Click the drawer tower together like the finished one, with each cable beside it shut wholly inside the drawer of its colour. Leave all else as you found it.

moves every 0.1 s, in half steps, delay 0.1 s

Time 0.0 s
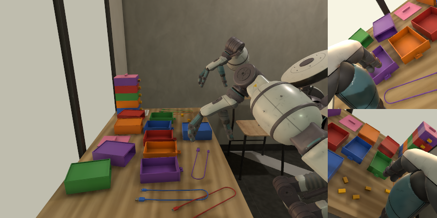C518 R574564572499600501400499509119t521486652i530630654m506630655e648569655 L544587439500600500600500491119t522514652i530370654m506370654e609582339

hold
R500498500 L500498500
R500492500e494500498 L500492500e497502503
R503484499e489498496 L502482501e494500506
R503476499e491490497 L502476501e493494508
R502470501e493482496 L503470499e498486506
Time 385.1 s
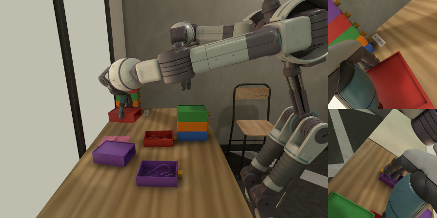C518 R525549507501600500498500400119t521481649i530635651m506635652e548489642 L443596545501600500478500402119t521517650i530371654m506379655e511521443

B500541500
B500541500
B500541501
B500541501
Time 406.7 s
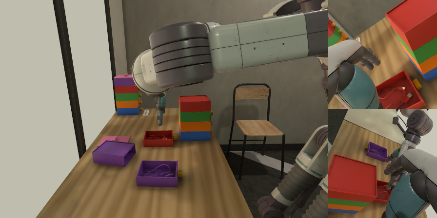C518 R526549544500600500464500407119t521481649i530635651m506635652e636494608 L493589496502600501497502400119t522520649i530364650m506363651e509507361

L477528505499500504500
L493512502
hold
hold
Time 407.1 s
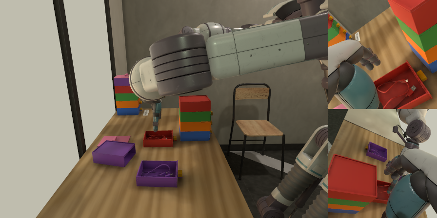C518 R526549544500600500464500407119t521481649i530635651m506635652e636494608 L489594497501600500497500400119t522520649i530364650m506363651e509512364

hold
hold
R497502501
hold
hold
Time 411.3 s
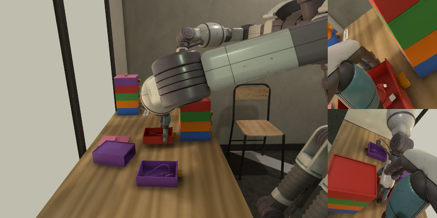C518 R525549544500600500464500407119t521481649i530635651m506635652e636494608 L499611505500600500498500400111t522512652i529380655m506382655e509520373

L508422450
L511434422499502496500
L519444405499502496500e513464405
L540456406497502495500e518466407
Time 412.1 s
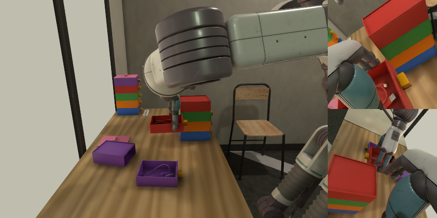C518 R525550543500600500464500407119t521481649i530635651m506635652e636494608 L513586479503600500496500400111t522512652i529379655m506382655e513503344

R503502499 L615486490499502496500e503496492
R521512488 L616488492499502496500e500504500
R539518477 L616486494499502496500t498480504i500505501e500510506
R549524472 L618486495499502496500e499518510
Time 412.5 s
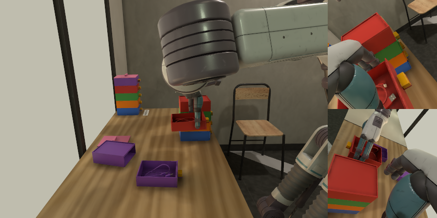C518 R527550543500600500464500407119t521481649i530635651m506635652e637494608 L537583476505600500495500400111t522512652i529379655m506382655e514502341

R544520475 L616486494499502496500e497524516
R527514484 L616488494499502496500e494530523
R508506494 L614486498499502496500e493534534
L613484510499504496500e489538553
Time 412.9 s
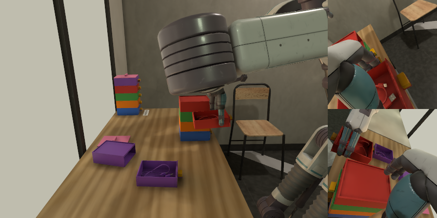C518 R536554538500600500464500407119t521481649i530635651m506635652e643494608 L562580475508600500494500400111t522512652i530379655m506382655e513507344

L608486525e484540579
L595484550499502496500e481538608
L576482576e482528629
L549484599499502497500e487516635
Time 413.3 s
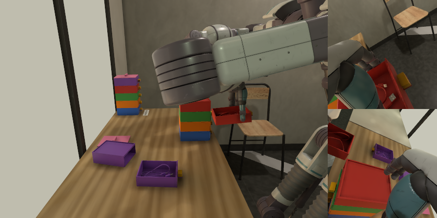C518 R535554538500600500464500407119t521481649i530635651m506635652e643494608 L584577480510599499492500400111t522512652i530379655m506382655e510515360

L525484609501502498500e493504628
L508486610e498498613
L501488604e503498600
L498488588e508496578
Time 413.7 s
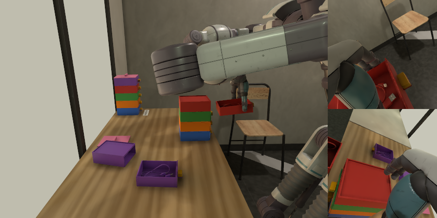C518 R535555538500600500464500407119t521481649i530635651m506635652e643494608 L591574502512599498491499400111t522512652i530379655m506382655e508517387

L499492565503500499500e511518554
L499496535e509526524
Le504520506
hold
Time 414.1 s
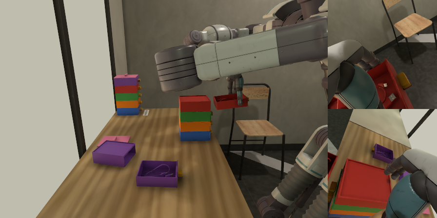C518 R536555538500600500464500407119t521481649i530635651m506635652e643494608 L591572516513599498491499400111t522512652i530379655m506382655e510519400

L499500497
hold
hold
R509520499500498500500 L494498506499500502500e503508503
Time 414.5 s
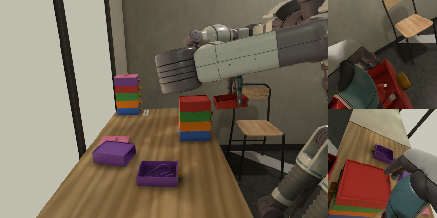C518 R535554538500600500464500407119t521481649i530635651m506635652e644494608 L591572516512599499491500400111t522512652i530379655m506382655e510520399

R516540497 L487498513499498504500e506520508
R516546497500498500500 L486498516499498504500t498481504m501516500e507524511
R513538498 L489498515499498504500e508522509
R507532498 L491498510e504512506
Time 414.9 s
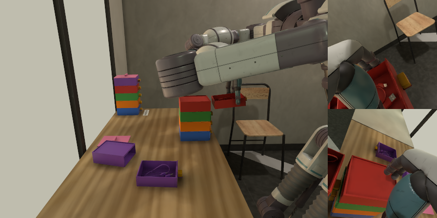C518 R538561537500600500465500406119t521481649i530635651m506635652e645494608 L589572518511599499492500400111t522513652i530379655m506382655e511523401

R503530499 Le501504503
R500526500
R500522500
R502516501
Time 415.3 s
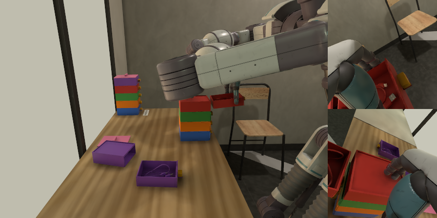C518 R538567537500600500465500406119t521481649i530635651m506635652e645494608 L587572519509600498493499400112t521513652i530379655m506382655e511524401

R502510501
hold
Rm500500501
hold
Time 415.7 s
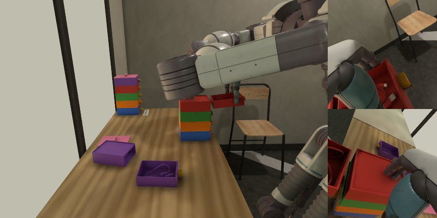C518 R539568537499600498465498406119t521481649i530635651m506635651e645494608 L588572519509600498493499400112t521513652i530379655m506382655e511524401

hold
L491504495498502499500t500482504m500517499e503514491
R500504500m500500502 L484510492e504528480
L479510493e507534479
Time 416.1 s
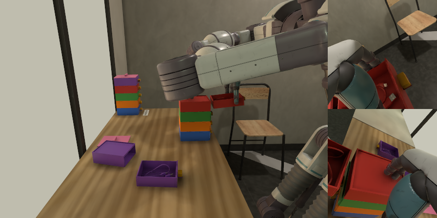C518 R539568537498600498465498406119t521481649i530635651m506636651e645494607 L587572519509600498492499400112t521513652i530379655m506382655e512525401

L482504498e507528485
L488498498e505516491
L495496496e500502494
L497494495
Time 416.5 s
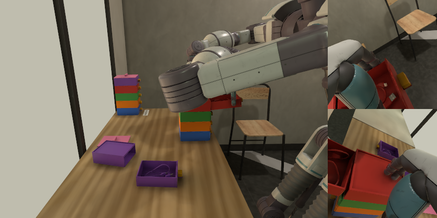C518 R538568537498600498465498406119t521481649i530635651m506635652e645494607 L584573518510599498492498400112t522513652i530379655m505382655e513531397

L497496497
Rm501501500 L492500499499498502500
L489504503500496506500
L486504504500496506500
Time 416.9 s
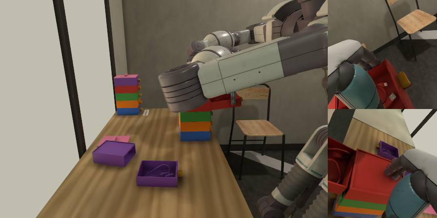C518 R538568537498600498465498406119t521481649i530635651m506636652e645494607 L583573517510600497492498400112t522513652i529379655m506382655e513531396

L488506504500496506500
L484508505499496508500
Rm500499500 L483510507501496511500
L481510506501494511500
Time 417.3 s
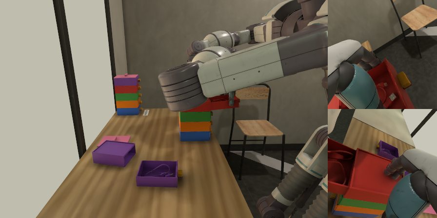C518 R538568537499600498465498406119t521481649i530635651m506636652e645494607 L580574518505600498495498400112t522513652i529379655m506382655e513530397

L481510506501494511500
L487506506t498482504
hold
Rm499499501 L500500500499500502500
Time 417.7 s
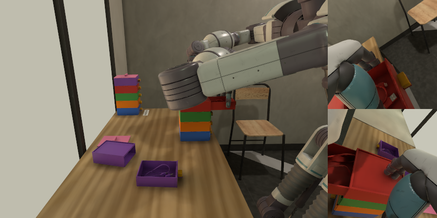C518 R538568537499600498465498406119t521481649i530635651m506636651e645494608 L577576519499600499499498400112t522513652i529379655m505382655e513530398

hold
hold
L474500502
L451500503t498486503i500503501m501512500
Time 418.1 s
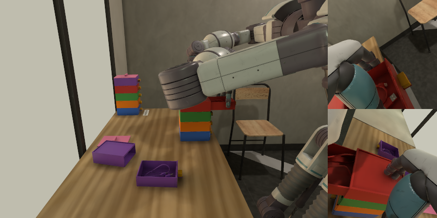C518 R539568537499600498465498406119t521481649i530635651m506636651e645494608 L577576519498600498499498400112t522514652i529379655m505382655e513530398

L439500501t499495501i500501500m500504500
L446500499t500501500i500500501m500499500e492486472
L466500501i500499500e495488484
Rm500499501 Lt500501499m500499500e497494495
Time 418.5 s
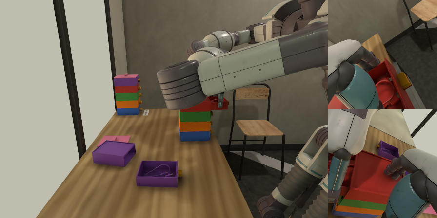C518 R538568537499600498465498406119t521481649i530635651m506636652e645494608 L566576520498600498499498400114t522515651i529378655m506382655e511528393

Li500502500m500499500
L498498499t500501499i500498500m500497500
Rm500498501 L499478497t500506496i500489496m500491500
L499456497t500508495i500484493m500486498
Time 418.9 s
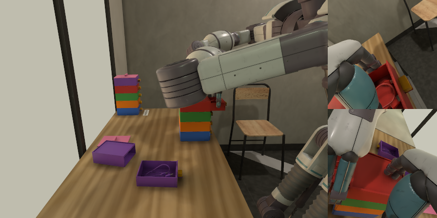C518 R539568537499600498465498406119t521481649i530635651m506636652e645494608 L565576520498600498499498400118t522518650i529378656m505380655e511527393

L508444494t500504497i500489495m500487496
Rm500498501 L523448487501500498500t502499500i500496498
L545468473t499496502
L560488459501500498500t500497502e498500493
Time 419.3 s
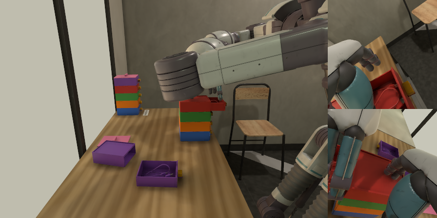C518 R538568537499600498465498406119t521481649i530635651m506636652e645494608 L567566518498600499499499400119t522524646i530364650m505365652e510522393

L568502453501500496500t499497501e501508492
L565508456t503498501e504516495
L545528471t500498501
Rm500497500 L521546486
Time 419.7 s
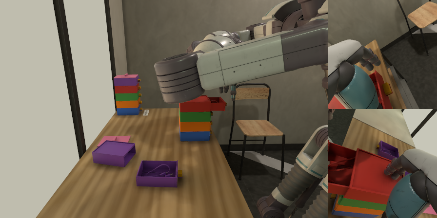C518 R538568537499600498465498406119t521481649i530635651m506636652e645494607 L580565509500600500499500400119t522520648i530365650m505364652e510524392

L493548496
L471536499t499500500
R500504500 L452520499
L441508501
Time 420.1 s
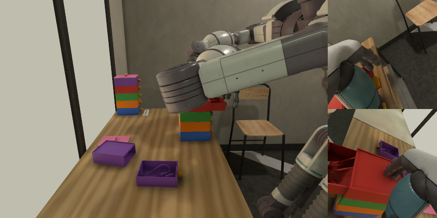C518 R538568537499600498465498406119t521481649i530635651m506636651e645494608 L580573507500600500499500400119t522519649i530365650m505364652e512529388

Rm500497502 L436500502e493480464
L441500501e494480468
L453500501e496486475
L466502501
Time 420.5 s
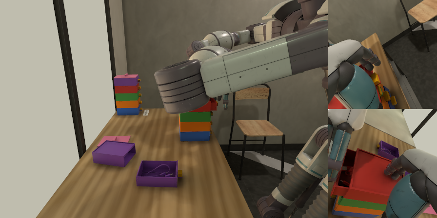C518 R538568537499600499465498406119t521481649i530635651m506635652e645494608 L568574507500600500498500400119t522519649i530365650m506364652e511526381

L474500502
L480500502
L487500500
hold
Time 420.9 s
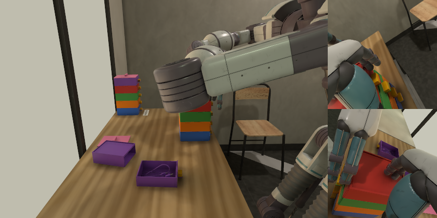C518 R538568537499600498465498406119t521481649i530635651m506636652e645494608 L562574508500600499498499400119t522519649i530365650m506364652e510525379

Rm501497501
hold
R500502500 L500498500
R500484500 L516486501
R496462501 L530470499500500500500t500502499i500498499m497498499
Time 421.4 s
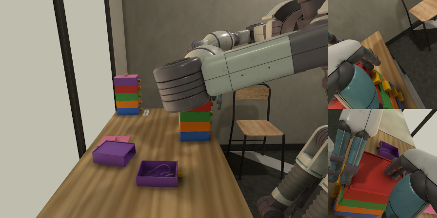C518 R538568537499600499465498406119t521481649i530635651m506635652e645494608 L562574507500600499498499400119t522519649i530365650m507364651e510525378

R477450505m500501500 L517458493500502500500t500505497i500495497m499495497
R454452510m500502499 L487456483500504500500
R427460516 L440462472498506499500m501497498
R409468520 L406468465499506497500e496456429
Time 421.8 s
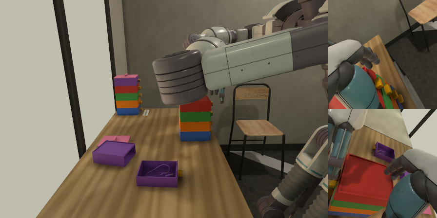C518 R533558539499600500465499406119t521481649i530635651m506635652e641494608 L563565505499600499496499400119t522523646i530361648m505360649e509521378

R402472522 L390474463501506498500e501462420
R409472520 L390478463501506498500e506472426
R427476518502500501500 L392484462500506500500e507480433
R447482514 L392490462500506500500e509486442
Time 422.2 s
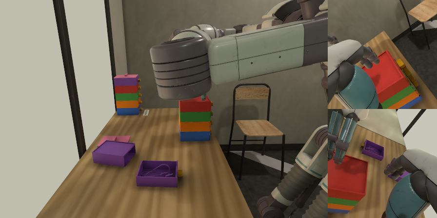C518 R513552543500600499465500406119t521481649i530635651m506635652e625494608 L541560498500600499491499400119t522524646i530360648m506359648e509513363

R472490508 L392494462500506500500
L391496462500504500500
L391500462500504500500
L391500462500504500500e507500473
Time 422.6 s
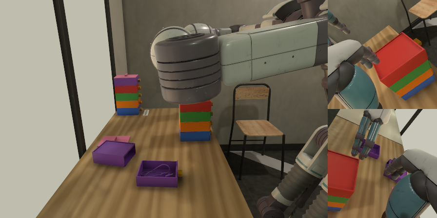C518 R508550544500600500465500406119t521481649i530635651m506635652e618494608 L518559489501600500487500401119t522524646i530360648m506359648e511512352

R500500500 L391502462499504502500e505498478
L391502462499504502500e504500487
L391502462499506502500e504504495
L390500463e502502501
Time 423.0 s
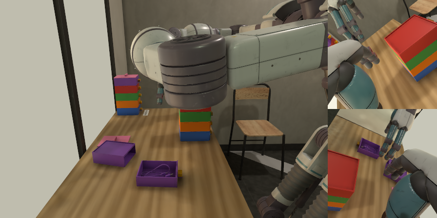C518 R508550544500600500465500406119t521481649i530635651m506635652e618495608 L495559481500600500483500401119t522524646i530360648m506359648e513512347

L392504462500504500500e497504508
L392508462500504500500e496504513
L392520462497506501500e496508520
L394528465e493510527
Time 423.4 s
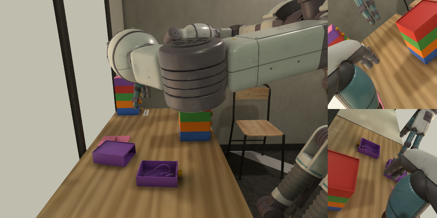C518 R508550544500600500465500406119t521481649i530635651m506635652e618495608 L472560473501600500479500402119t522524646i530360648m506359648e513514348

L399544467499504502500e494518532
L406558467499506502500e494524536
L413568469499506502500e497526541
L421578472499504502500e497528547
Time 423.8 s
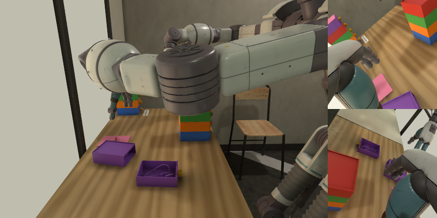C518 R508550544500600500465500406119t521481649i530635651m506635652e618495608 L451569466501600500475500403119t522524646i530360648m506359648e512517355

L426582475499504502500e498528552
L432580477497504501500
L447570482497504501500
L458548486
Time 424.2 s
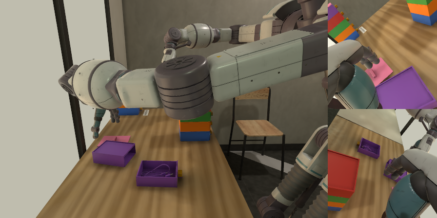C518 R508550544500600500465500406119t521481649i530635651m506635652e618495608 L436586460502600500472501404119t522524646i530360648m506359648e511523366

L477524492
L494510498499500504500
hold
hold
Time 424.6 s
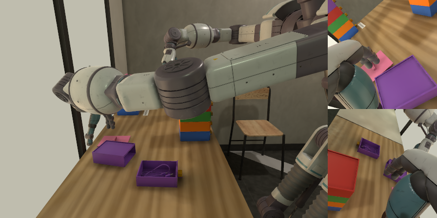C518 R508550544500600500465500406119t521481649i530635651m506635652e618495608 L432591459500600500471500404119t522524646i530360648m506359648e511525372

hold
hold
L499500502
L499500502
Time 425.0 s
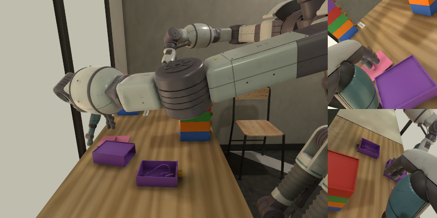C518 R508550544500600500465500406119t521481649i530635651m506635652e618495608 L432591459500600500471500404119t522524646i530360648m506359648e511526372

hold
hold
L514516509
L529534520
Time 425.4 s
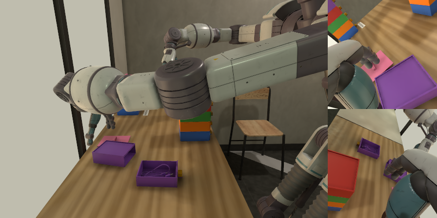C518 R508550544500600500465500406119t521481649i530635651m506635652e618495608 L432591459500600500471500404119t522524646i530360648m506359648e511526372

L541552528500498500500
L543554529e511528487
L535556520
L520554511
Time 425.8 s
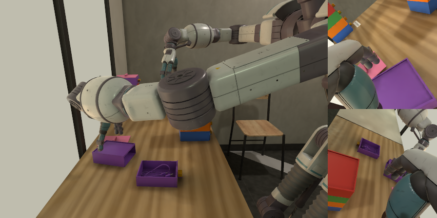C518 R508550544500600500465500406119t521481649i530635651m506635652e618495608 L441602465500600499472499404119t522524646i530360648m506359648e513531370

L507554504
L502552501t500498501i500502501m500502501
L500542500t500495503i500505503m500505503
L502534501m500505503
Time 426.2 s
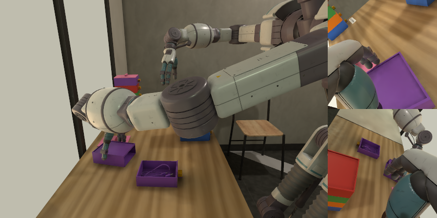C518 R508550544500600500465500406119t521481649i530635651m506635652e618494608 L442612466500600500472500404119t522523646i530361648m506360649e515537372

L500518500i500505503m500505503
Lt500497502i500505503m500505503
Lt500497502i501500500m500505503
Lt500497502m500505502
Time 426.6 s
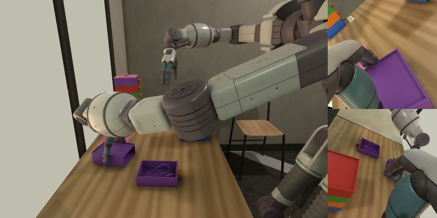C518 R508550544500600500465500406119t521481649i530635651m506635652e618494608 L442615466500600500472500404119t522519649i529366652m506367653e515539374

Lt500501499m500505501
Lm500505500
L500498500m500505500
Lm500505500
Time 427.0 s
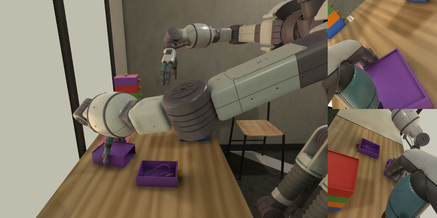C518 R508550544500600500465500406119t521481649i530635651m506635652e618494608 L442616466500600500472500404119t522519649i530365650m506373654e515539373

Lm500505500
Lm500505500
Lm500501500
Lt500495501i499503501m500501500
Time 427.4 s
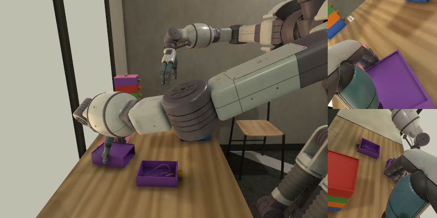C518 R508550544500600500465500406119t521481649i530635651m506635652e618494608 L442615466500600500472500404119t522520648i530365650m506378654e515539373

Lt500490503i499506502m500502500
Lt500487504i499508503m500504501
Lm500505501
L502498501i500504501m500508500
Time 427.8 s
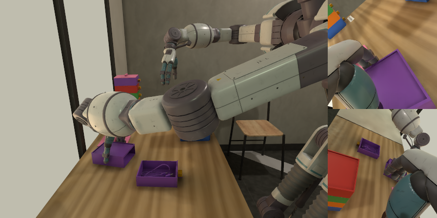C518 R508550544500600500465500406119t521481649i530635651m506635652e618494608 L442615466500600500472500404119t522514650i529370653m506376655e515539373

L502500501i500504501
hold
hold
L500486500e496488494
L500468500e492480487
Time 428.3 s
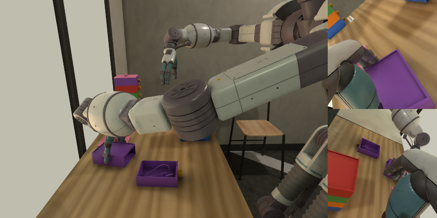C518 R508550544500600500465500406119t521481649i530635651m506635652e618494608 L442615466500600500472500404119t522514651i529371653m506376654e515539373

L498442499t498493501e491472482
L502430501e490468478
L514418503500498500500e492464466
L534418505501496498500t498496501i500505502m501510501e494468454
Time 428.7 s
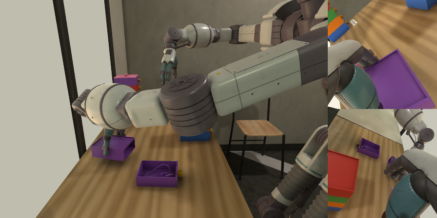C518 R508550544500600500465500406119t521481649i530635651m506635652e618494608 L442605466500600500472500404119t522512651i529370652m505375654e514534369

L561426512501494498500e501474439
L584436515501492498500e506478432
L596444517501492498500e509480434
L597442518500492500500e509476442
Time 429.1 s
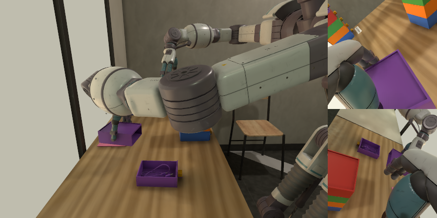C518 R508550544500600500465500406119t521481649i530635651m506635652e618495608 L454590468500600499476499403119t521515651i530371653m506377655e514528357

L599444520501492498500e508476450
L599446520501492498500e506476458
L597446518501492498500e506474464
L597444518501492498500e504472470
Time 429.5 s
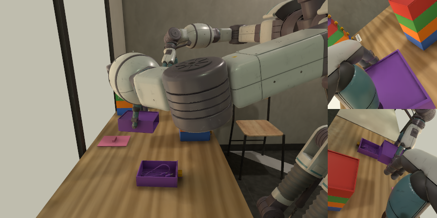C518 R508550544500600500465500406119t521481649i530635651m506635652e618495608 L475578472499600499483499402119t521514651i530370653m506376655e515522346

L597442519501492498500e501470477
L597446519501492498500e499472483
L597444519501492498500e498466487
L597444518501490498500
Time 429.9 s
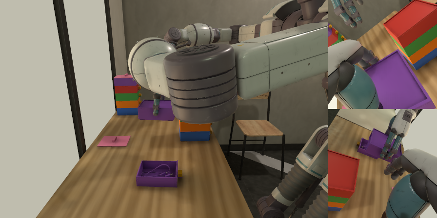C518 R508550544500600500465500406119t521481649i530635651m506635652e618495608 L495566476499600499489499401119t521514651i530370653m506376655e516516341

L597446518501492498500
L593448518501492498500
L583454517501494498500
L567462514501494498500e492472512
